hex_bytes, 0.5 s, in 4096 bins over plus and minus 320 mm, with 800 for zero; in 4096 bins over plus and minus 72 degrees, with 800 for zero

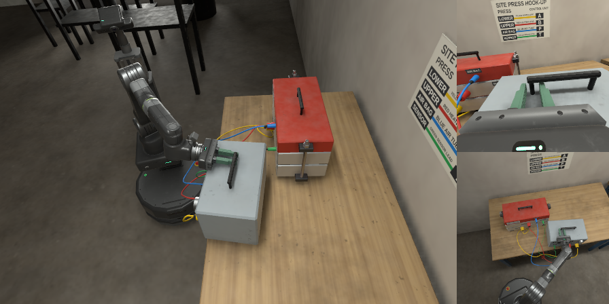R -54 735 643, 97 15 -18, -18 0 -98, 26. Base. Camera 1800, -8 73 68, 99 10 0

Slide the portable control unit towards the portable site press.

8037FF84F800800800C41800800800
